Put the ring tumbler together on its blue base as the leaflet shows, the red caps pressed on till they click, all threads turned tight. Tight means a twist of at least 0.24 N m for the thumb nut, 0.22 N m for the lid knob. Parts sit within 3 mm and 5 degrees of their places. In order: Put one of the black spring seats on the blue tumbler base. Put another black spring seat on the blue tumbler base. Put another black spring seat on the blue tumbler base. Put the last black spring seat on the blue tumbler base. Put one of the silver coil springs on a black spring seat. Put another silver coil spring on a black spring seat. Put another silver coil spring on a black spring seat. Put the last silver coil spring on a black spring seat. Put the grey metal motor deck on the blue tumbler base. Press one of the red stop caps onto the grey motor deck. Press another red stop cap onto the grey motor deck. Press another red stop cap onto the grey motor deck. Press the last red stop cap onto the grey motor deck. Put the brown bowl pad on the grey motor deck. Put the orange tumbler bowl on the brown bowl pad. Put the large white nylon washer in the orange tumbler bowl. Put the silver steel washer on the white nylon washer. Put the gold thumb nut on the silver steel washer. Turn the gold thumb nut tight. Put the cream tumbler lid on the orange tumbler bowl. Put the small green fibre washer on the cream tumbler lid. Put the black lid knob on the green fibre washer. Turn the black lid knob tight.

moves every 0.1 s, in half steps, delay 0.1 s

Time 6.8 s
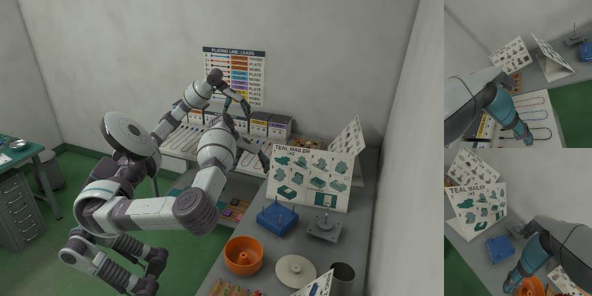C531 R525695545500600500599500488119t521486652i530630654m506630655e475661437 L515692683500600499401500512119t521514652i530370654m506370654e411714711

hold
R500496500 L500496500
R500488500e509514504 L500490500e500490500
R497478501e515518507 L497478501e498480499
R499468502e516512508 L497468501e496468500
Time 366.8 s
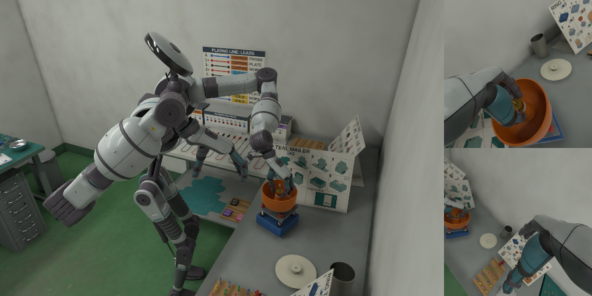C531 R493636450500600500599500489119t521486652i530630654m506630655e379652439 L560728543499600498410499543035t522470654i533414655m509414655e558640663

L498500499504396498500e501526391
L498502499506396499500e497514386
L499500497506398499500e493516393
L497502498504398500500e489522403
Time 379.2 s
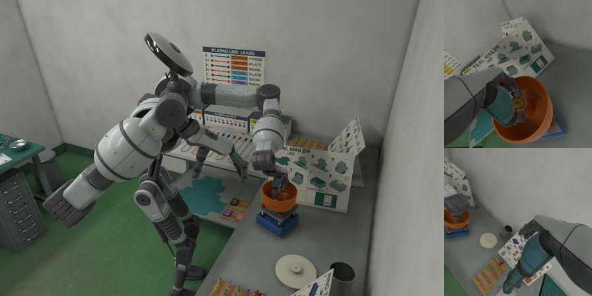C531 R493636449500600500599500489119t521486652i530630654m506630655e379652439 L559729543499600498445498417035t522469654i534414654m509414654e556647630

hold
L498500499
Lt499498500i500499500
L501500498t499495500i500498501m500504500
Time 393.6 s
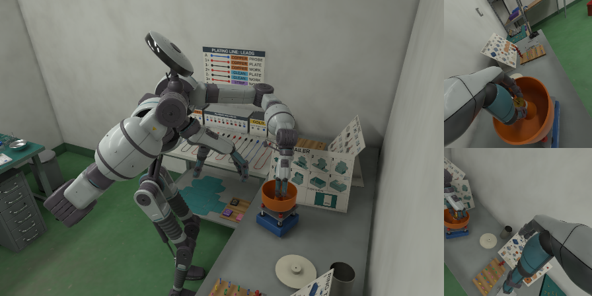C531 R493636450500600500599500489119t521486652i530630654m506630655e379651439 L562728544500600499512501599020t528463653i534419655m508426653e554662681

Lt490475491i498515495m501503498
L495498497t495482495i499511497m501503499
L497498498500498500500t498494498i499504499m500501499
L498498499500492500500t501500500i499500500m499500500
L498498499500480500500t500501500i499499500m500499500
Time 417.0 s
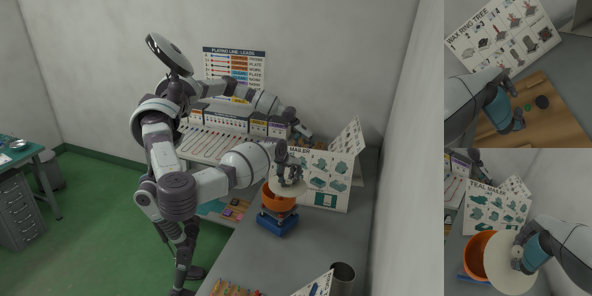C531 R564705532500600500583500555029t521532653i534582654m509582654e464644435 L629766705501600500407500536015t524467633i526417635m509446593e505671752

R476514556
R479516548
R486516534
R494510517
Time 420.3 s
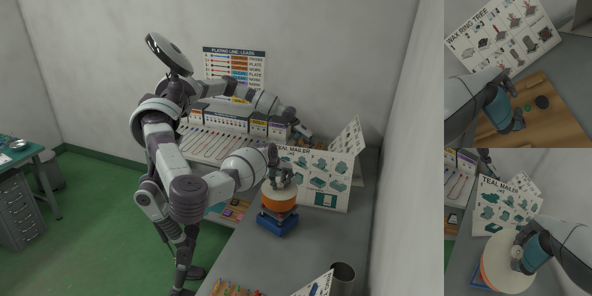C531 R559716543500600499583500555034t521530653i534585655m509584655e468647437 L629766705501600500407501536015t524467633i526417635m509446593e505671751

R454446435i500505500m500506500
R440460416502504501500
R434470407502506501500
R433470405
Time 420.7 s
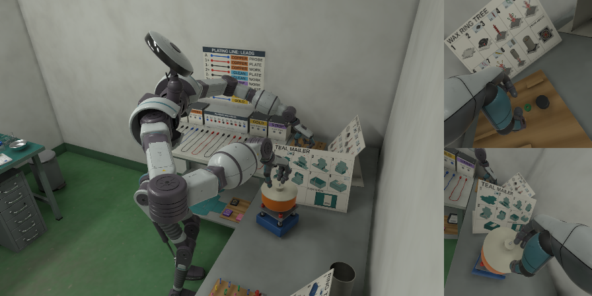C531 R549705529501600500585500553044t521526653i534590655m509590655e445645431 L629766705500600500407500536015t524467633i526417635m509446593e505671751

R434468407499504502500
R435468408499504502500
R435468408499506502500
R435468406499506502500e375508510
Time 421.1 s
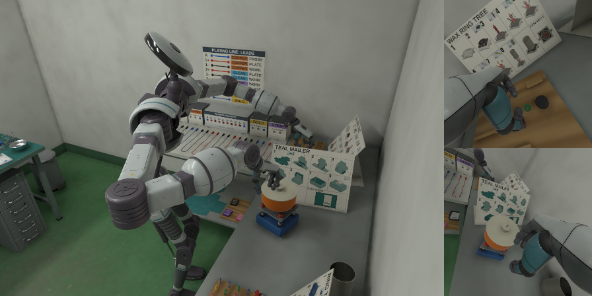C531 R536699510501600500587499550044t521526653i534590655m509591655e418645430 L629766705501600500407501536015t524467633i526417635m509446593e505671751

R433468405501504503500e378516517
R433468405501504503500e383516523
R435468406499506502500e395518527
R435470406499506502500e400518531
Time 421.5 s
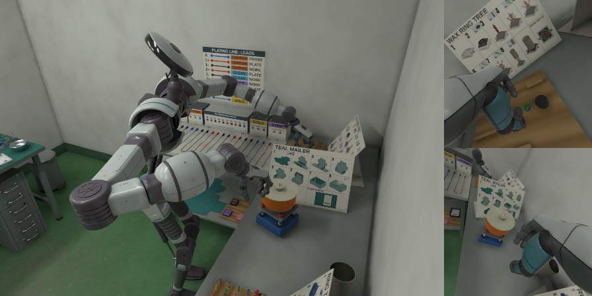C531 R522692491501600500588499547044t521526653i534590655m509591655e393648434 L629766705501600500407501536015t524467633i526417635m509446593e505671751

R435470406e410518533
R433468405501504503500e419516534
R433468405499506502500e428516535
R435468406499506502500e436516533
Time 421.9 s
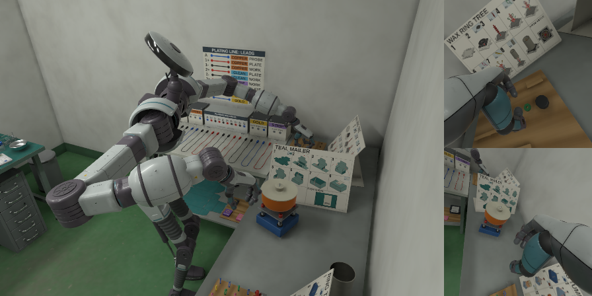C531 R508686472501600500590499544044t521526653i534590655m509591655e375652441 L629766705501600500407501536015t524467633i526417635m509446593e505671751

R439470411499504502500e448514529
R445472419499504502500e458512525
R453478432499504502500e468508520
R464482446e480506513
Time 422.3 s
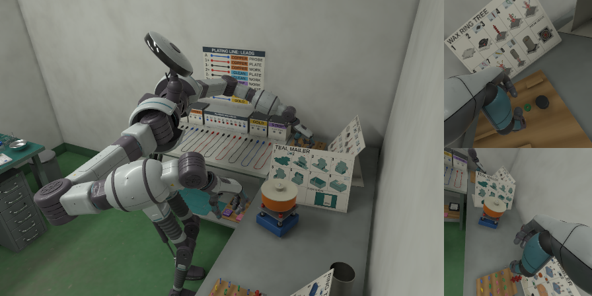C531 R496680455501600500591499541044t521526653i534590655m509591655e365655447 L629766705501600500407500536015t524467633i526417635m509446593e505671751

R480488468
hold
hold
hold
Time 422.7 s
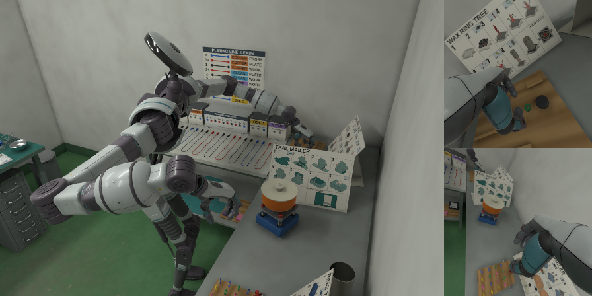C531 R492678450500600500591500541044t521526653i534590655m509591655e364656448 L629766705500600500407500536015t524467633i526417635m509446593e505671751

hold
hold
L497514493
L496530488
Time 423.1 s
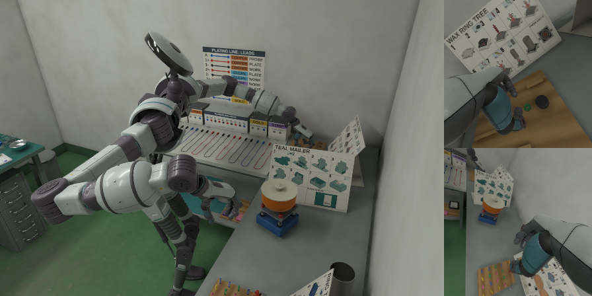C531 R492678450500600499591500541044t521526653i534590655m509591655e364656448 L629766705501600500407501536015t524467633i526417635m509446593e505671751

L495542485
R501500498 L499540490
L498536496
L498528499
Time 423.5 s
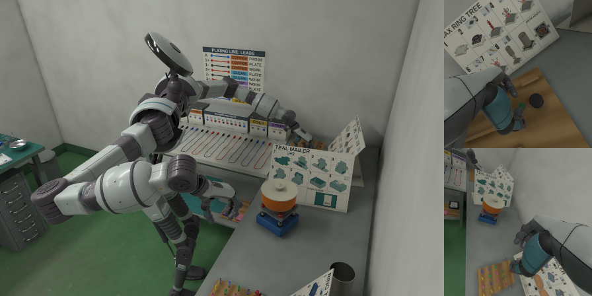C531 R493678449500600499591500541044t521526653i534590655m509591655e364656448 L628774703500600500407500536015t524467633i526417635m509446593e506675749

L500516500
L500512500
hold
hold
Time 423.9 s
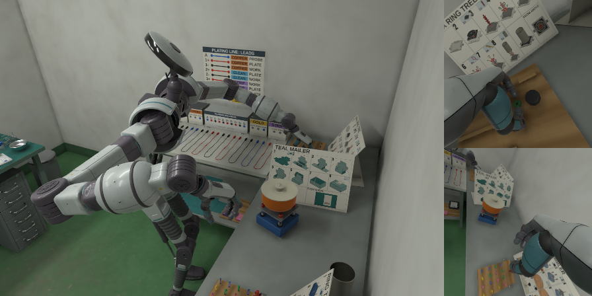C531 R492678449500600499591500541044t521526653i534590655m509591655e364656448 L628777703501600500407501536015t524467633i526417635m509446593e507676748

Li499499501
hold
Lt500498500i500501501
Lt500495500i501504501
hold
Li500505500
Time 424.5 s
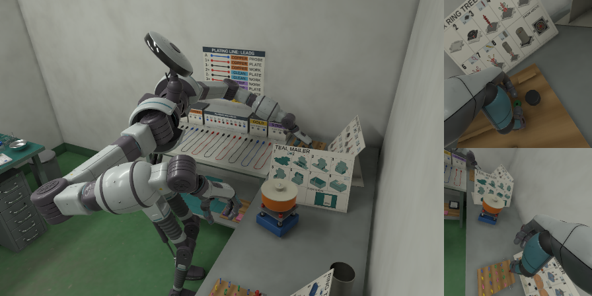C531 R492678449500600499591500541044t521526653i534590655m509591655e364656448 L628777703501600500407501536010t524463633i526420635m509446593e506676748

Li500505500
Lt500499500i500505500
Lt500498500i501504501
Lt500498500i501504501
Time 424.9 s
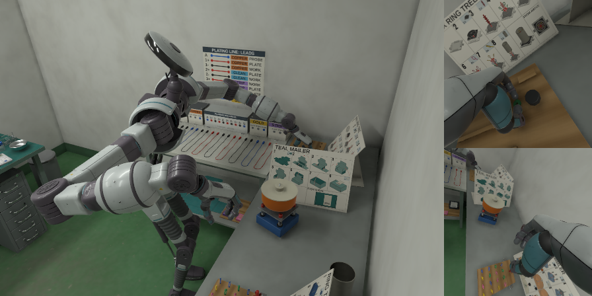C531 R492678449500600499591500541044t521526653i534590655m509591655e364656448 L628777703501600500407501536005t524461633i527425635m509446593e506676748

Lt500496500i501504501
Lt500497498i500503498
Lm500500498
L498500499t501494497i501506497m500500497
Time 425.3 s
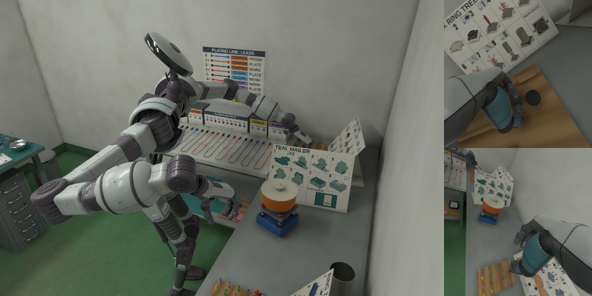C531 R492678449500600499591500541044t521526653i534590655m509591655e364656448 L628777703501600500407501536005t524461633i527426635m509446592e506676748

L500492500t501493498m500500496
L500484500i501507498m500500497
L500478500t501492497m500500497
L500468500
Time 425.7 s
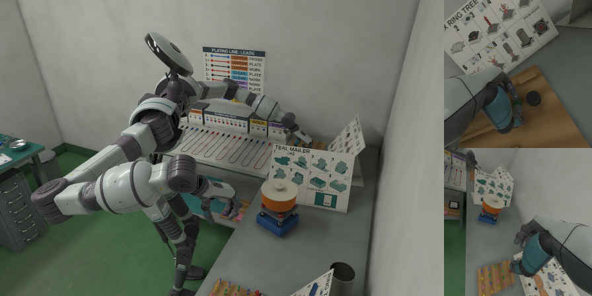C531 R493678449500600499591500541044t521526653i534590655m509591655e364656448 L628775703501600500407501536005t524461634i527427636m509446588e506675749

L500458500t501491496i501508496m500500498
L500438500e493470515
L500424500t501490495i502509495e489464517
L500404500e488460519
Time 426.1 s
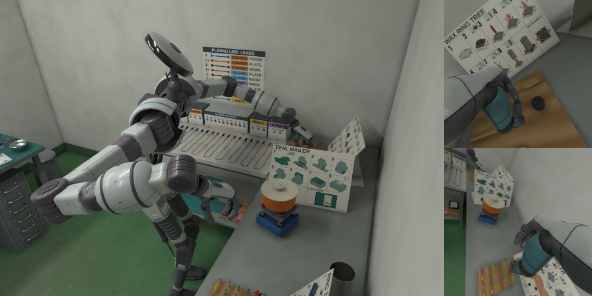C531 R493678449500600499591500541044t521526653i534590655m509591655e364656448 L628763703501600500407501536005t524461634i527427636m509446586e504670752

L500394500t501488495i502510495m500500499
L499384497
L495384492t502487494i502511494m500500498
L492386483
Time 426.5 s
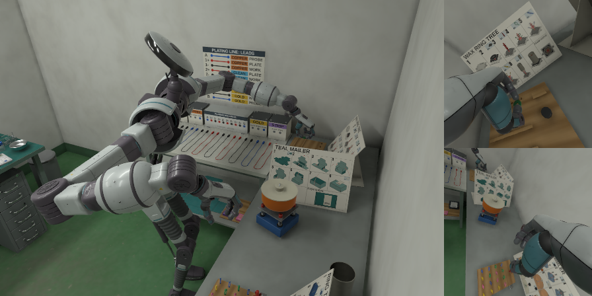C531 R492678449500600499591500541044t521526653i534590655m509591655e364656448 L628740702501600500407501536004t524461634i527427636m509446585e501662756

L488390471e494462510
L481398452t502486493i502513493
R500500500 L473408435
L466426419t502485493i502514493m500499499
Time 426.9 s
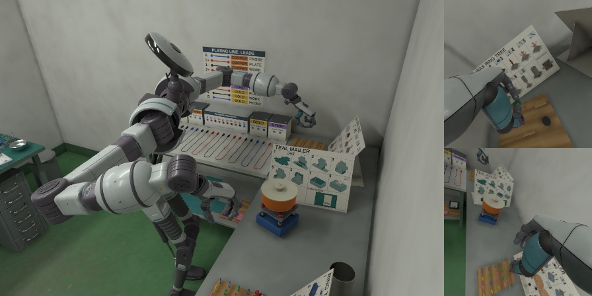C531 R492678449500600499591500541044t521526653i534590655m509591655e364656448 L625722695501600500407501536004t524461634i527427636m509446584e499657757

L461442409
L458464399t503483492i503515492m500500498
L455476395e523492486
L455484393e528494482
